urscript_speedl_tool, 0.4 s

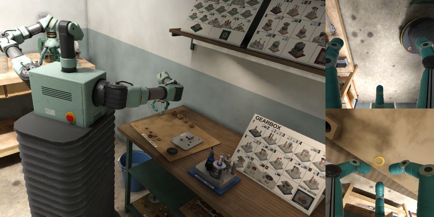R 54 787 1541, 0 100 0, -74 0 -68, 39, tips 0 -28 133, 23 14 133, -24 14 132. L -656 522 1629, 0 100 0, 95 0 -32, 142, tips 0 82 147, 71 -41 147, -71 -41 147. Base. Camera 842, 4 44 90, 100 -9 0

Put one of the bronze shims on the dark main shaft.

speedl(in_tool([-0.001, -0.005, 0.077, 0.00, 0.00, 0.00]), a=5) # right
rq_move(185) # right
set_thumb([0.000, 0.000, 0.000]) # right
set_index([0.000, 0.000, 0.000]) # right
set_middle([0.000, 0.000, 0.000]) # right
speedl(in_tool([0.000, 0.000, 0.000, 0.00, 0.00, 0.00]), a=5) # left
rq_move(0) # left
set_thumb([0.000, 0.000, 0.000]) # left
set_index([0.000, 0.000, 0.000]) # left
set_middle([0.000, 0.000, 0.000]) # left
set_base([0.000, 0.000, 0.000])
